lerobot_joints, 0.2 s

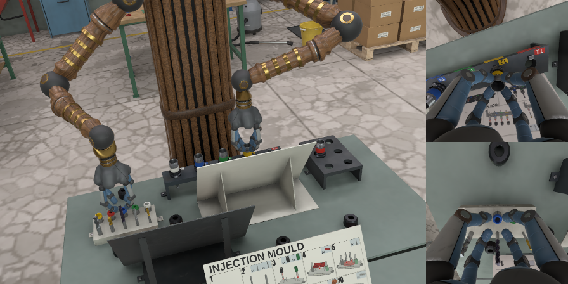R joints 86 53 -109 106 50 -85 -17, 523 -423 911, 0 1 -100, 71 71 1, 40, tips 0 -30 179, 30 0 179, 0 30 179, -30 0 179. L joints 40 74 -126 127 54 -74 36, 415 97 967, 0 0 -100, -48 88 0, 27, tips 0 25 177, 22 0 176, -1 -22 175, -24 0 177. Torso joints 560. Base. Camera 1788 -272 1884, -84 14 -53, 23 97 -10
{"right_j1.pos": 86.1, "right_j2.pos": 53.1, "right_j3.pos": -108.9, "right_j4.pos": 105.9, "right_j5.pos": 49.7, "right_j6.pos": -84.7, "right_j7.pos": -17.2, "right_grip.pos": 20, "right_thumb_x.pos": 0.0, "right_thumb_y.pos": -29.7, "right_thumb_z.pos": 179.0, "right_index_x.pos": 29.7, "right_index_y.pos": 0.0, "right_index_z.pos": 179.0, "right_middle_x.pos": 0.0, "right_middle_y.pos": 29.7, "right_middle_z.pos": 179.0, "right_ring_x.pos": -29.7, "right_ring_y.pos": 0.0, "right_ring_z.pos": 179.0, "left_j1.pos": 40.2, "left_j2.pos": 73.9, "left_j3.pos": -125.6, "left_j4.pos": 126.8, "left_j5.pos": 54.0, "left_j6.pos": -73.9, "left_j7.pos": 36.0, "left_grip.pos": 14, "left_thumb_x.pos": 0.0, "left_thumb_y.pos": 24.8, "left_thumb_z.pos": 176.7, "left_index_x.pos": 22.5, "left_index_y.pos": 0.0, "left_index_z.pos": 176.3, "left_middle_x.pos": -1.0, "left_middle_y.pos": -21.9, "left_middle_z.pos": 175.4, "left_ring_x.pos": -24.1, "left_ring_y.pos": 0.4, "left_ring_z.pos": 176.6, "t1.pos": 559.5, "forward.pos": 0.0, "left.pos": 0.0, "turn_left.pos": 0.0}

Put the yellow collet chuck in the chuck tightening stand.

{"right_j1.pos": 86.0, "right_j2.pos": 52.6, "right_j3.pos": -109.4, "right_j4.pos": 104.7, "right_j5.pos": 49.1, "right_j6.pos": -83.9, "right_j7.pos": -17.5, "right_grip.pos": 17, "right_thumb_x.pos": 0.0, "right_thumb_y.pos": -25.7, "right_thumb_z.pos": 178.0, "right_index_x.pos": 23.7, "right_index_y.pos": 0.0, "right_index_z.pos": 177.0, "right_middle_x.pos": 0.0, "right_middle_y.pos": 23.7, "right_middle_z.pos": 177.0, "right_ring_x.pos": -23.7, "right_ring_y.pos": 0.0, "right_ring_z.pos": 177.0, "left_j1.pos": 40.3, "left_j2.pos": 73.7, "left_j3.pos": -125.8, "left_j4.pos": 126.7, "left_j5.pos": 53.8, "left_j6.pos": -73.7, "left_j7.pos": 35.9, "left_grip.pos": 7, "left_thumb_x.pos": 0.0, "left_thumb_y.pos": 18.8, "left_thumb_z.pos": 173.7, "left_index_x.pos": 14.4, "left_index_y.pos": 0.0, "left_index_z.pos": 172.3, "left_middle_x.pos": -1.0, "left_middle_y.pos": -13.8, "left_middle_z.pos": 171.4, "left_ring_x.pos": -15.1, "left_ring_y.pos": 0.4, "left_ring_z.pos": 172.6, "t1.pos": 559.3, "forward.pos": 0.0, "left.pos": 0.0, "turn_left.pos": 0.0}
